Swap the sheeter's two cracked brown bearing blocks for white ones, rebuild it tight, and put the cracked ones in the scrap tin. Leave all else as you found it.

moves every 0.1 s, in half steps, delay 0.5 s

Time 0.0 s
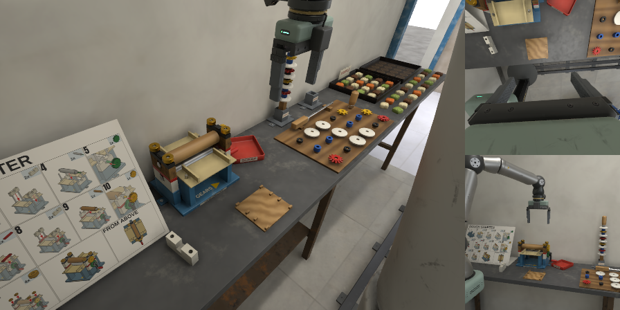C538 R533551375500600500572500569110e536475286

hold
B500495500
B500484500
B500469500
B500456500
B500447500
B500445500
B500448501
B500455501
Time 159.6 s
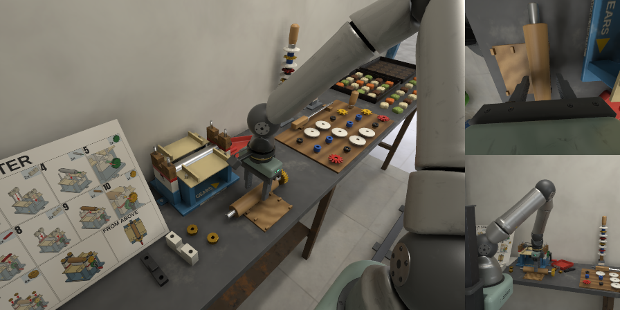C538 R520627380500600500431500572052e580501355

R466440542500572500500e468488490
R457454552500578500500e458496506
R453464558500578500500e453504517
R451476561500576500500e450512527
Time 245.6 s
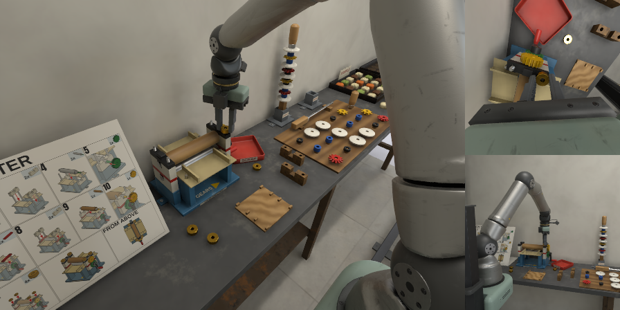C538 R498597407500600500588500453025e548493346

R500500500500512500500
hold
R500500500
hold
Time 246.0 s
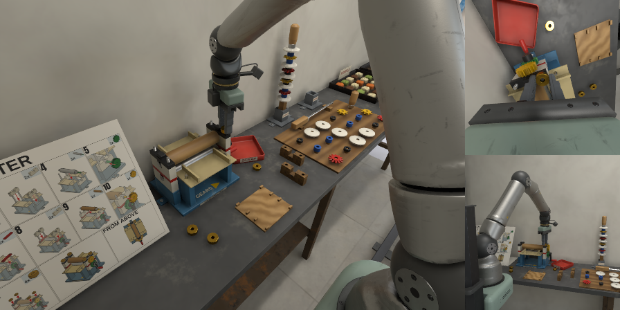C538 R498597407500600500543500410025e542492343

hold
R500500500500456500500e516504509
R500500500500412500500
R502500502500398500500
R500500500500394500500
R500500500500392500500e529508518
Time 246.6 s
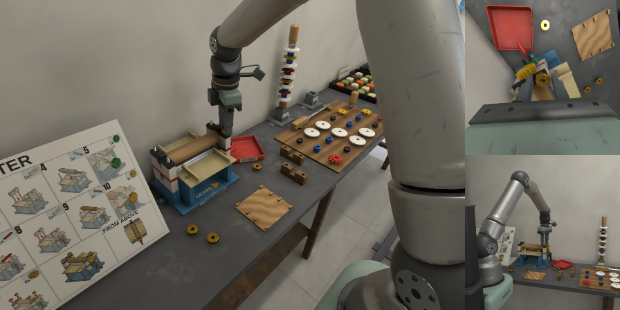C538 R498597407500600500535500406036e542492342

R500500500500394500500
R500500500500394500500
R500500500500392500500e529510520
R500500500500392500500
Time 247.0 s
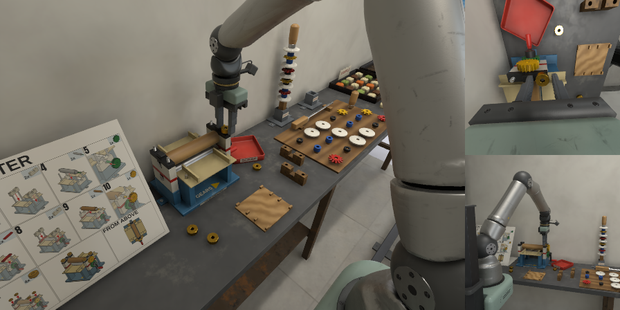C538 R498597407500600500578500437036e545493345

R500500500500394500500
R498502498500394500500
R500500500500392500500e531518522
R500500500500392500500
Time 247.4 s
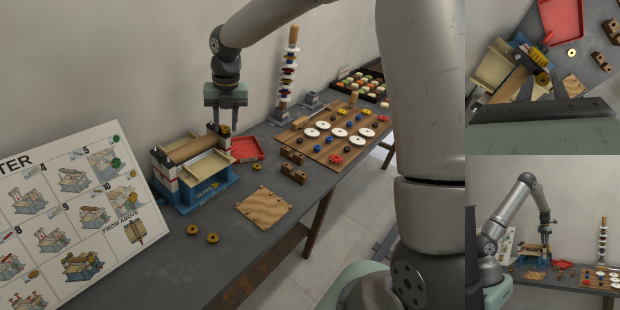C538 R498597407500600500599500515036e551495348

R500500500500394500500
R500500500500394500500e529522522
R502500502500392500500
R502500500500394500500
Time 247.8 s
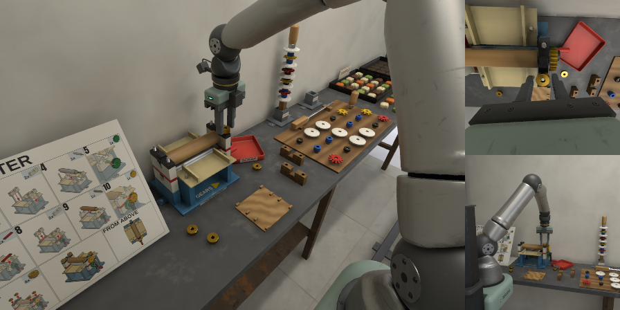C538 R498597407500600500555500583036e557497352

R498500498500396500500e527526520
R498500500500404500500
R502502502500420500500
R500500500500454500500
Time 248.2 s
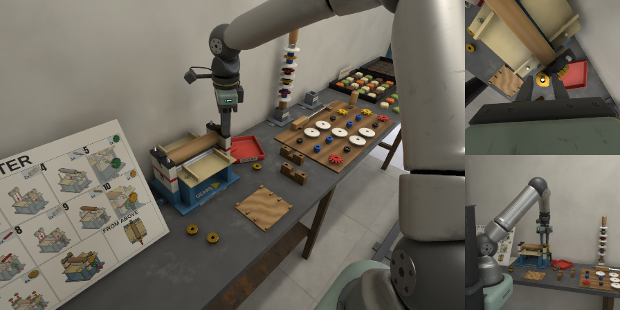C538 R498596407500600500476500597036e564502357

R500500500500486500500
hold
R500500500500500500464
hold
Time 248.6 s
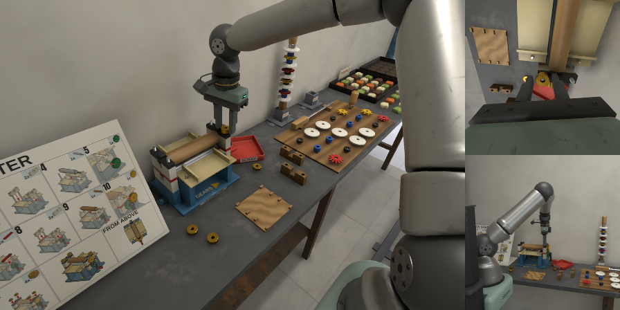C538 R498596407500600500414500551036e570507361

hold
hold
R500500500500506500500
R500500498500540500500
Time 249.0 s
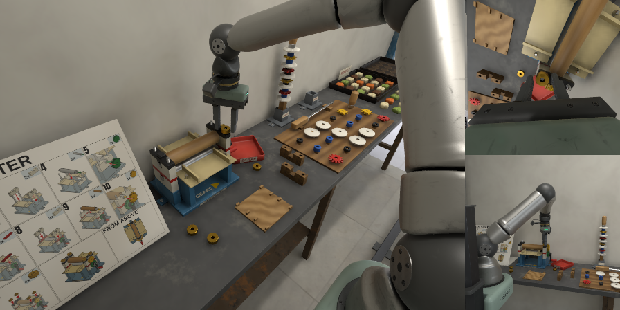C538 R498596408500600500405500532036e571509362

R500500498500576500500e485482487
R500500500500596500500
R500500500500606500500
R498500500500608500500
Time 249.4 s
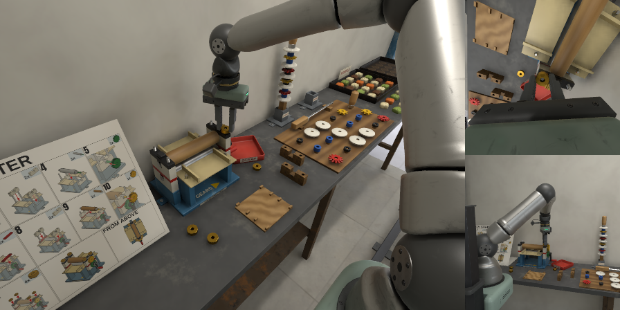C538 R498596407500600500405500532025e571509362

R498500500500608500500e473480482
R498500500500606500500
R500500500500606500500
R498500500500608500500
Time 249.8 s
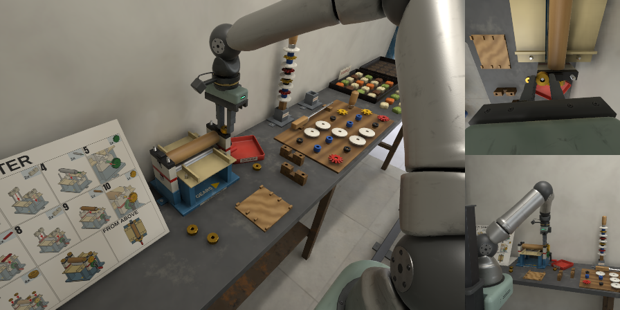C538 R498596407500600500432500573025e568505360

R498500500500608500500e473486484
R500500500500608500500
R500500500500608500500
R500500500500608500500
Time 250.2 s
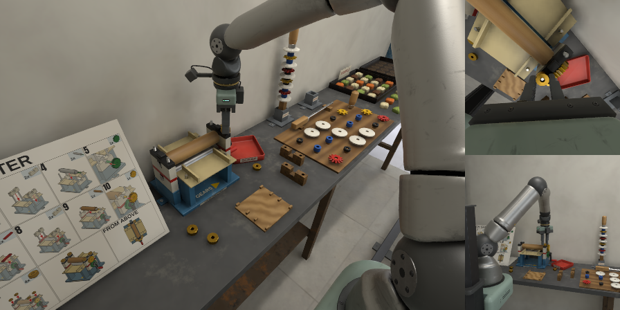C538 R498596407500600500508500600025e562500355

R500500500500606500500
R500500500500608500500e477494487
R500500500500608500500
R500500500500608500500
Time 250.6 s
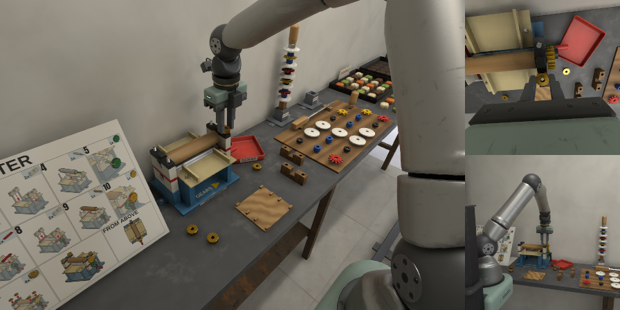C538 R498597407500600500579500561025e556496351

R500500500500604500500
R500500500500590500500
R500500500500572500500
R500500500500548500500
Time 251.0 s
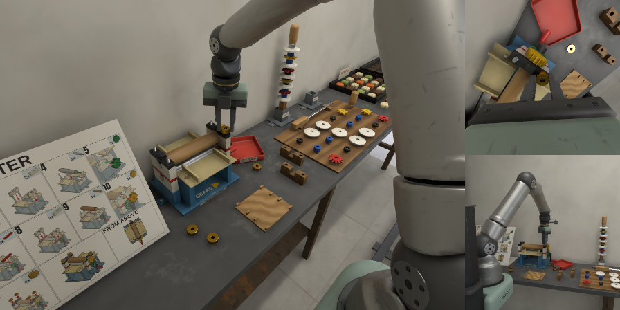C538 R498597407500600500596500472025e548493346

R500500500500528500511e500502502
R500500500500512500500
hold
R500500500500500500500
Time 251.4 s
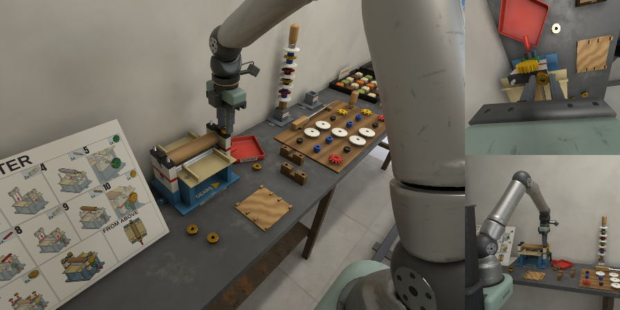C538 R498597407500600500557500418025e543492343

hold
hold
hold
R500502500500456500500
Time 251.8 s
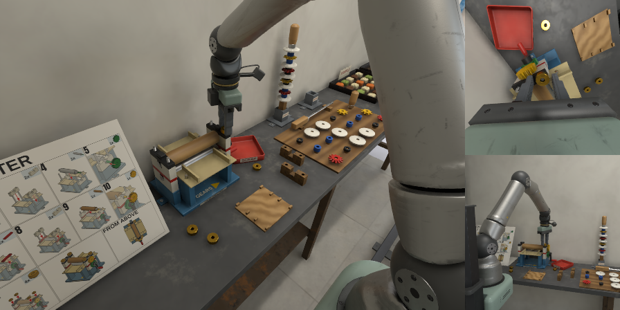C538 R498597407500600500535500406036e542492343

R500502500500412500500
R502500500500398500500
R500500498500394500500
R500500500500392500500
R500500500500392500500e529510520
R500500500500392500500
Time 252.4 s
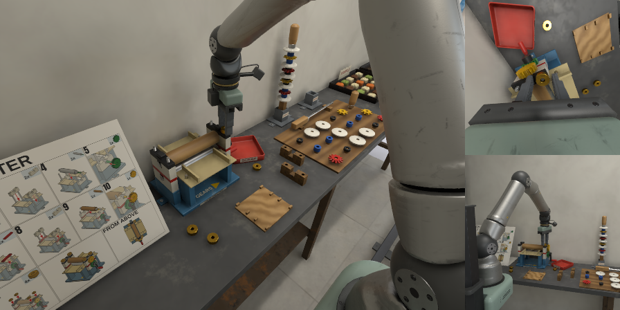C538 R498597407500600500548500412036e543493343

R500500500500394500500
R498500500500394498500e529514520
R500500500500394498500
R500500502500392500500
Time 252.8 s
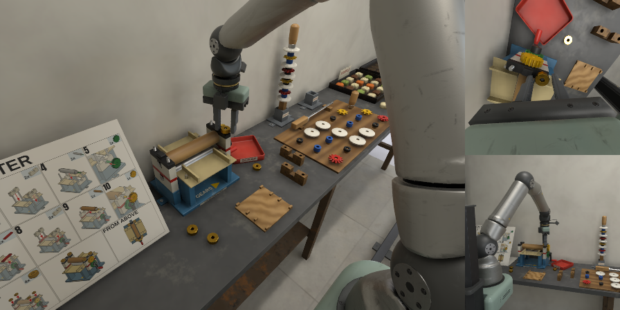C538 R498597407500600500597500474036e548494346

R500500500500392500500
R500500500498392500500
R500500500498394500500e531522524
R500502500500394500500
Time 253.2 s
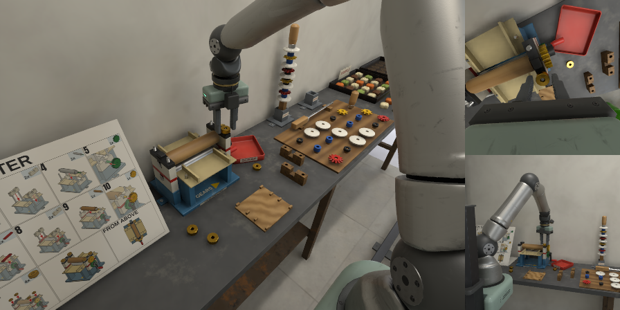C538 R498597407500600500584500554036e555496350

R500502500500392500500
R498500500500392500500
R500500500500396500500e531526522
R500500500500404500500
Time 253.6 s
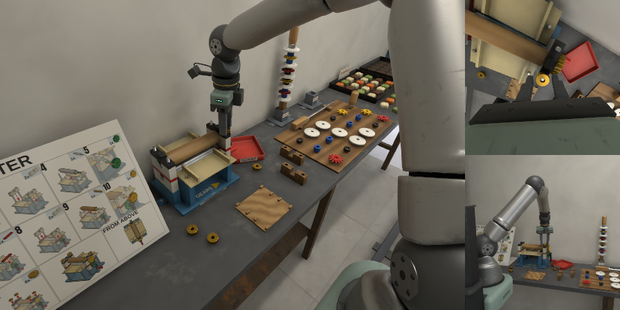C538 R498597407500600500517500599036e561499355

R502500500500420500500
R500500500500454500500
hold
hold
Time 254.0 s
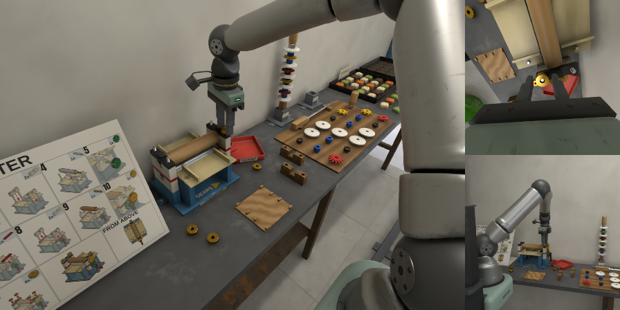C538 R498597407500600500438500579036e567504359

R500500498500500500464
hold
R500500500
hold
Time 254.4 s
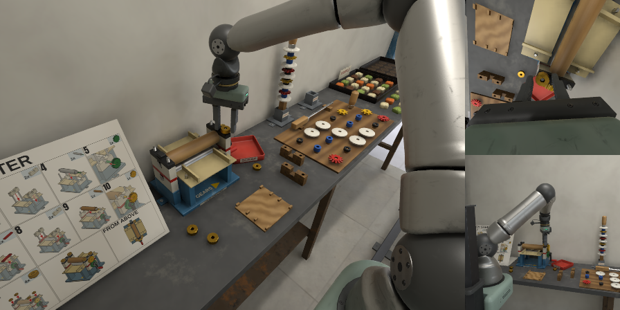C538 R498597407500600500405500533036e571509363

R500500500500508500500
R500500500500544500500
R500500500500582500500e483482487
R500500500500602500500
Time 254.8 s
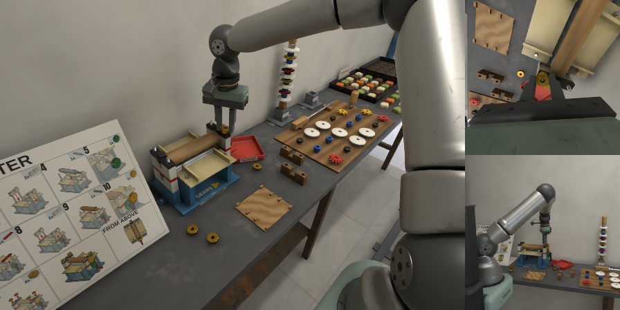C538 R498597407500600500405500532025e571509363

R500500500500606500500
R500500500500608500500
R500500500500608500500e475480481
R500500500500606500500
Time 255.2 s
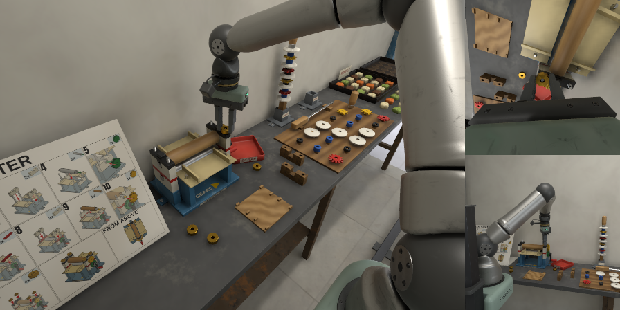C538 R498597407500600500411500545025e570507362

R500500500500606500500
R500500500500608500500
R500500500500608498500e473484482
R500500500500608498500
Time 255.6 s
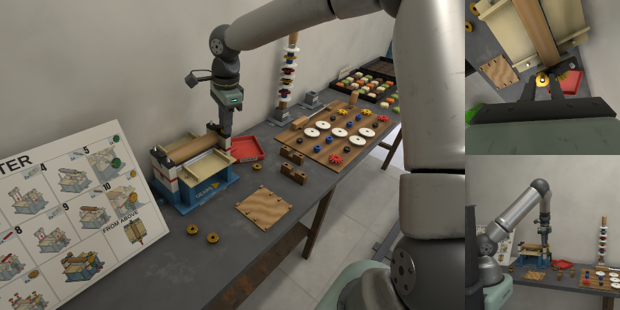C538 R498597407500600500471500596025e564502357

R500500498500606500500
R500500498500606500500
R500500498500606500500
R500500498500608500500e477494485
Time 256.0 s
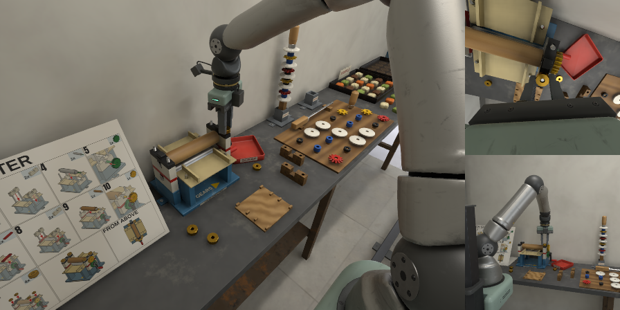C538 R498597407499600500551500586025e558498353

R500500498500608498500
R500500498500608500500
R500500498500606500500
R500500500500598500500
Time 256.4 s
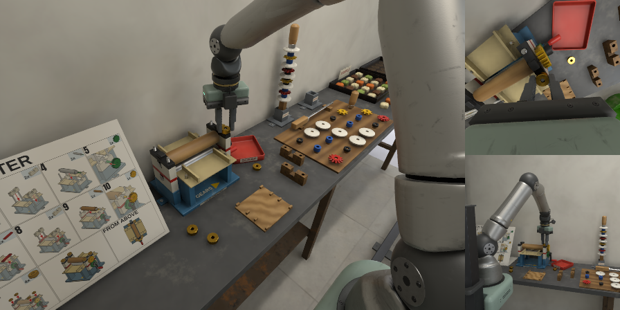C538 R498597408500600500598500520025e552495349

R500500500500586500500e484498493
R500500500500552500500
hold
hold
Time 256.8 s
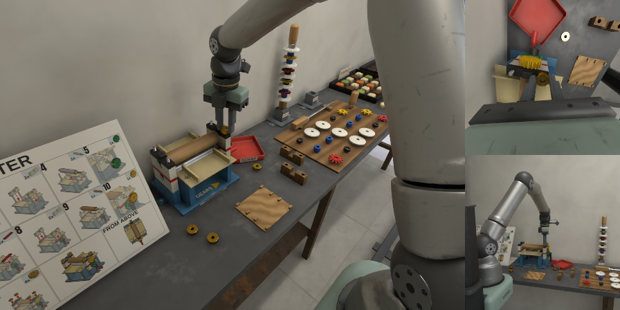C538 R498597407500600500582500442025e546493345

R500500500500502500510
hold
hold
hold
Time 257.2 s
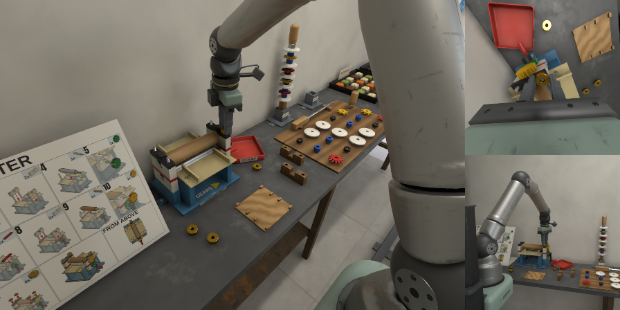C538 R498597407500600500536500407027e542492343

hold
hold
R500496500
R500490500
